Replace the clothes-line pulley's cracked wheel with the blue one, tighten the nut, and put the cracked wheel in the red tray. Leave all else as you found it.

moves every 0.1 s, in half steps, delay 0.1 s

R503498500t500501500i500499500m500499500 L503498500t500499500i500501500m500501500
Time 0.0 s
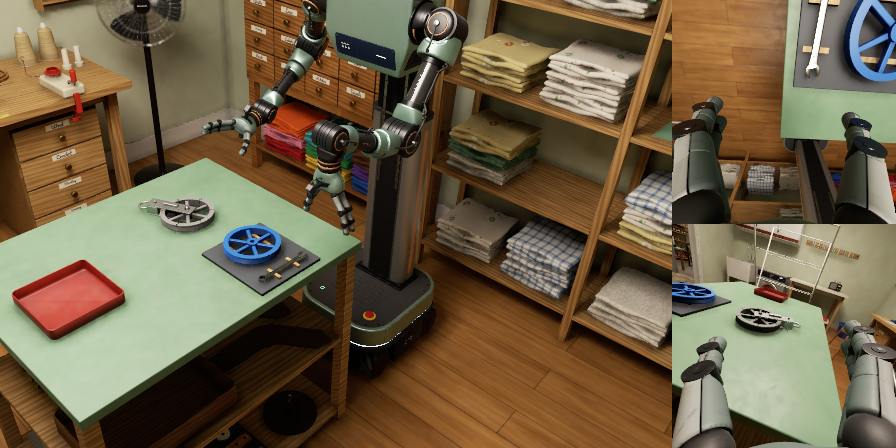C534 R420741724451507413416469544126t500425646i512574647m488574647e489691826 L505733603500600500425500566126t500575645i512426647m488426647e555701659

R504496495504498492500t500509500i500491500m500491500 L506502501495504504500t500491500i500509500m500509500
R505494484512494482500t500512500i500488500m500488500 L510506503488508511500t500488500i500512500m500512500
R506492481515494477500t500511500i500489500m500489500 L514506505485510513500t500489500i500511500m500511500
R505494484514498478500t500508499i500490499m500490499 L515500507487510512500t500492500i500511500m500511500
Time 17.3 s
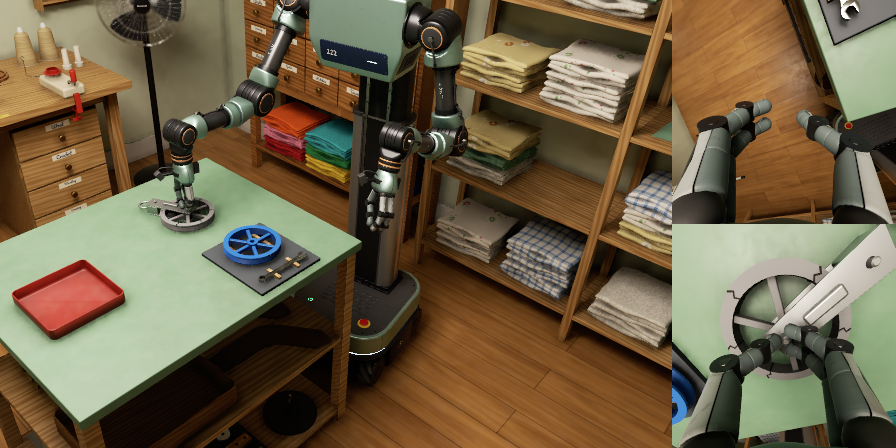C534 R401759654499600500440500580002t500489645i512508647m488509646e447700719 L536738604480593468462523590027t500523645i512478647m488478647e594712681

R504500505500380500500t500504499m500497499
R502500506500382500500m500497499
R502500506500382500500
R502500506500380500500t500504498
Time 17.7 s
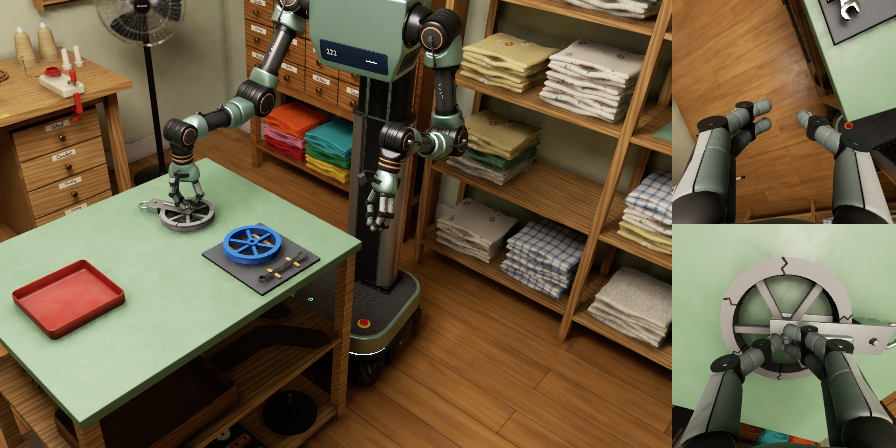C534 R401759654499600500400499509001t500490645i512508646m488508646e448700719 L536738604480593468462522590027t500523645i512478647m488478647e594712681

R500500507500380500500t500505498m500497499
R499500506502380499500
R499500506502380499500
R496500505500382500500
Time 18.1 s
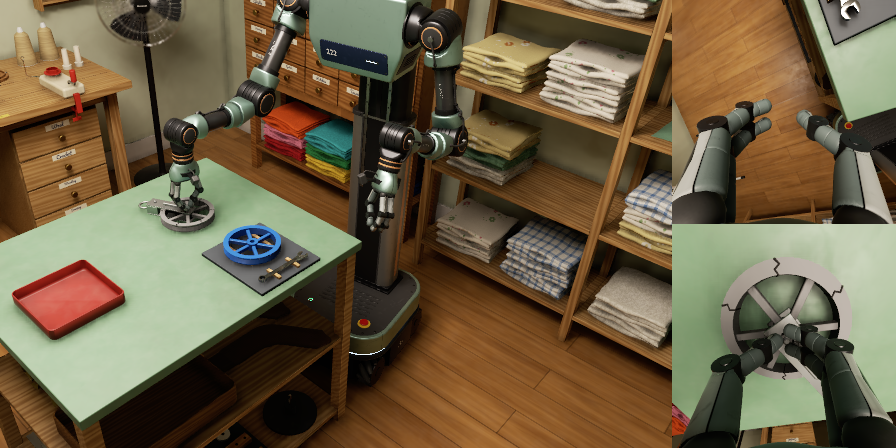C534 R401759655500600500428500430000t500490645i512508646m488508646e448701720 L536738604480593468462522590027t500523645i512478647m488478647e594712681

R496500505500382500500
R498500504501382502500
R497500502501380502500
R497502502500382500500
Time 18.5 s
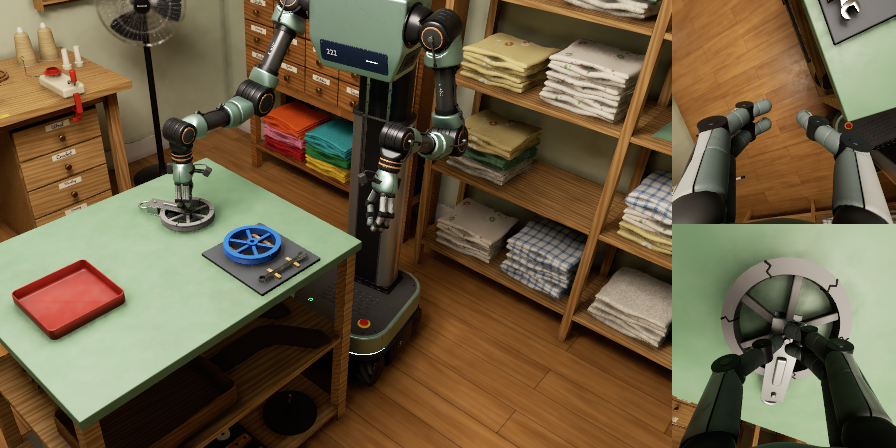C534 R401759655500600500504500400000t500491645i512508646m488508646e447701720 L536738604480593468462522590027t500523645i512478647m488478647e594712681

R496500501502382499500
R497500500502382499500
R497502500500380500500
R499500498500380500500
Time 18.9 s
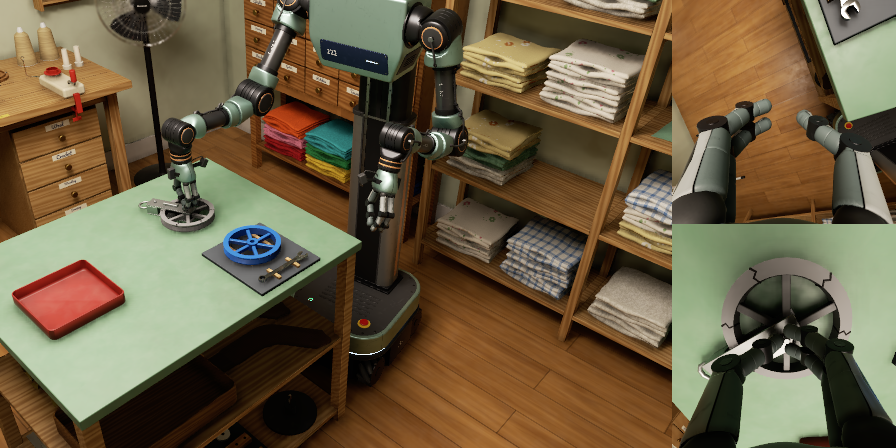C534 R400759655500600500577500437000t500491645i512508646m488508646e447700719 L536738604480593468462523590027t500523645i512478647m488478647e594712681

R500500500500380500500
R500502500500380500500
R502502499500382500500
R502500499501384502500
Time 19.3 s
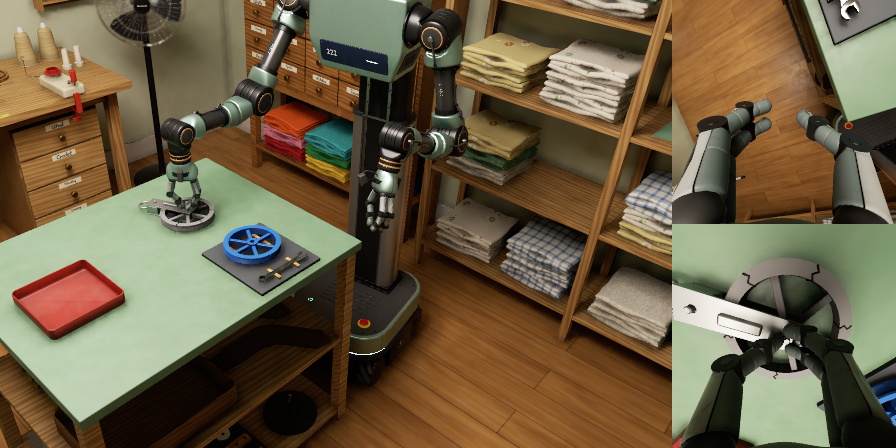C534 R400759655500600500599500517000t500490645i512507646m488508646e446700719 L536738604480593468462522590027t500523645i512478647m488478647e594712681

R502500499500416500500
R500502500500458500500
hold
hold
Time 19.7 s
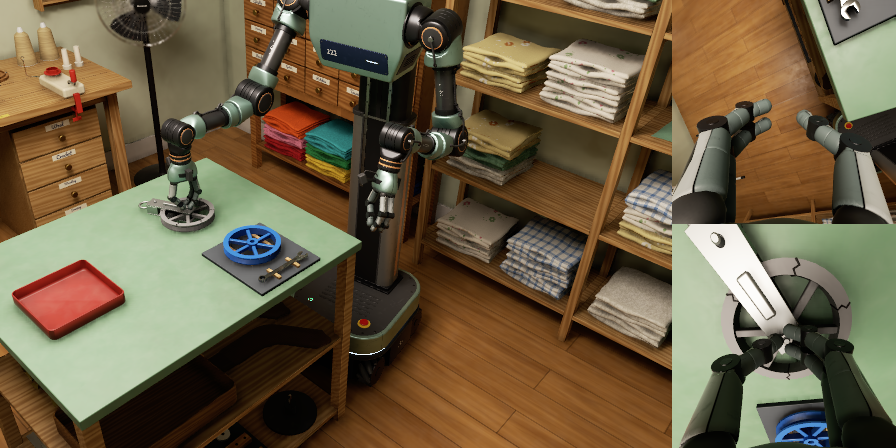C534 R400759654500600500572500569000t500490645i512507646m488508646e446699719 L536738604480593468462522590027t500523645i512478647m488478647e594712681

R501500502500504500500
R502498503500508500500t500503499i500498499m500498499
R502498503500516500500t500499500i500502500m500502500
R502496503500528500500t500495500i500506500m500506500
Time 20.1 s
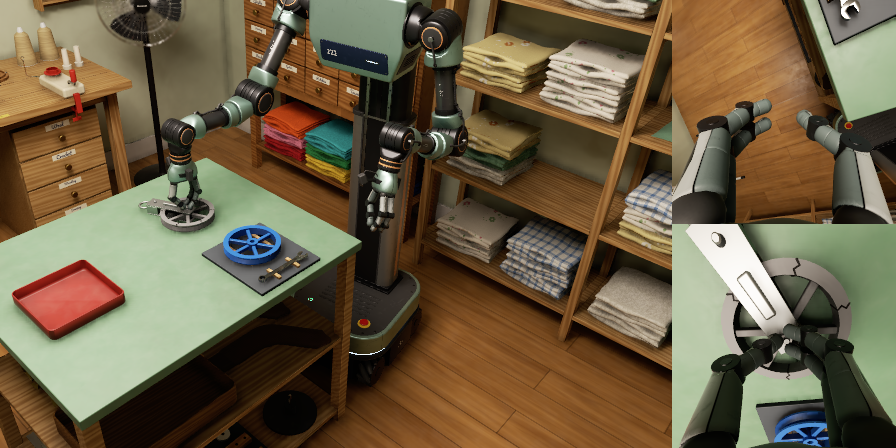C534 R400759654500600500573500568000t500490645i512507646m488508646e447700719 L536738604480593468462522590027t500523645i512478647m488478647e594712681

R501496504498562501500t500495500i500507500m500507500
R501496504498598501500t500495500
R500496503500616500500t500498500
R501498502500616500500
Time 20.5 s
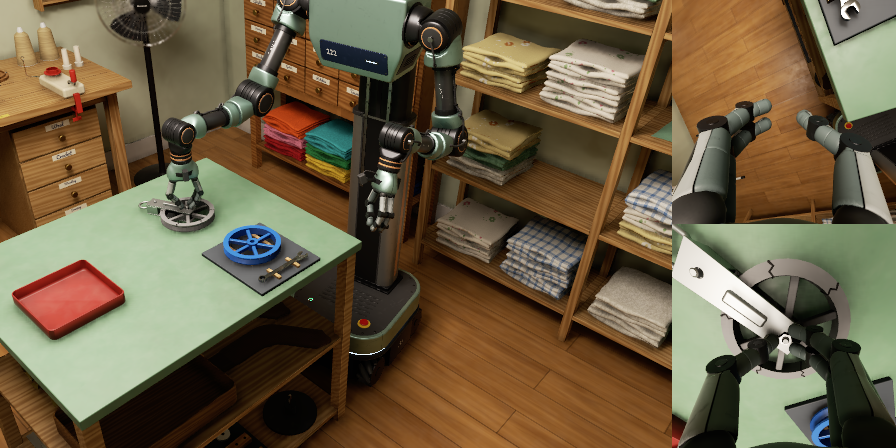C534 R400759655499600500595500532011t500485645i512513646m488514646e447700719 L536738604480593468462523590027t500523645i512478647m488478647e594712681

R501498502500620500500
R502498503498618501500
R501496504498618501500
R502498503500620500500
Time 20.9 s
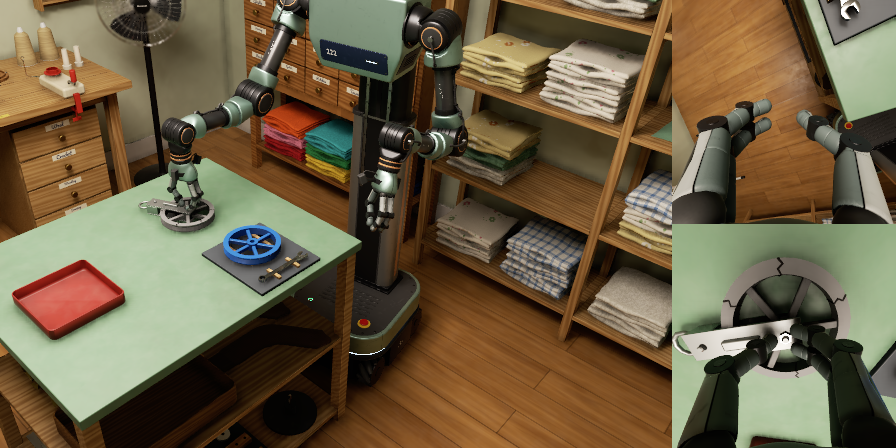C534 R400758655500600500587500451013t500484645i512515646m488515646e447700719 L536738604480593468462522590027t500523645i512478647m488478647e594712681

R502498503500620500500
R504498502500618500500
R504498502498616501500
R503498500498620501500
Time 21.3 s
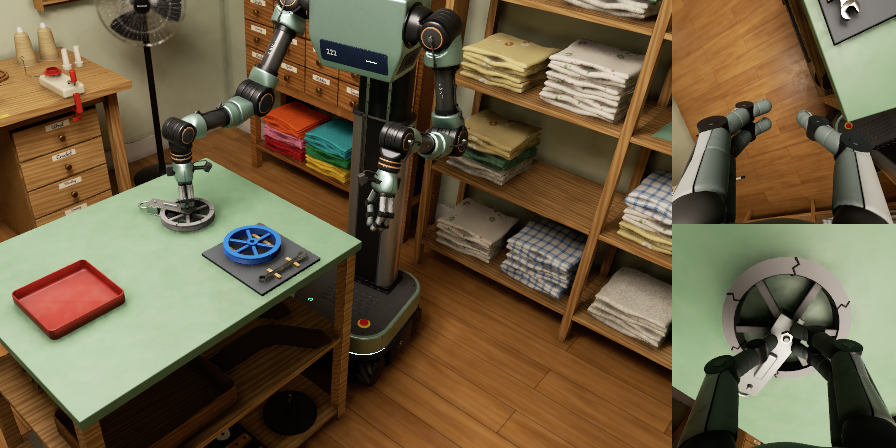C534 R400758655500600501520501402013t500484645i512515646m488515646e447700720 L536738604480593468462523590027t500523645i512478647m488478647e594712681

R503498500498620501500
R503498500500620500500
R503498500500618500500
R503498500498618501500
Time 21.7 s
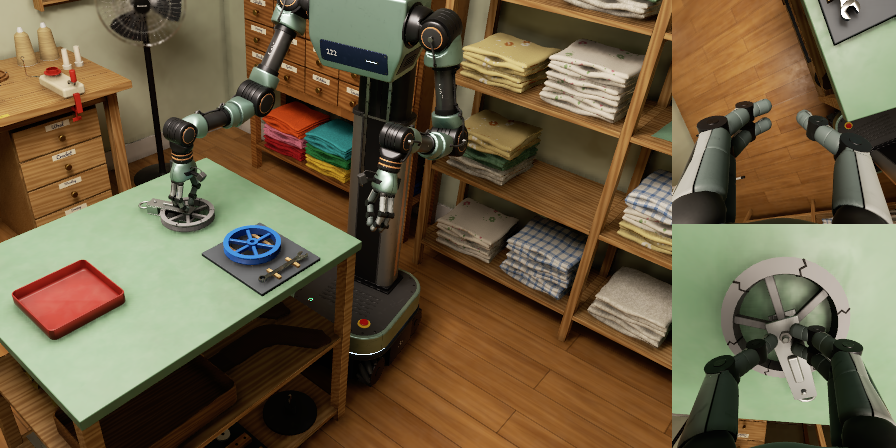C534 R401758655499600501440500420013t500484645i512515646m488515646e447700720 L536738604480593468462523590027t500523645i512478647m488478647e594712681

R503498500498618501500
R501498502498620501500
R500498500499618498500
R500498500500620500500
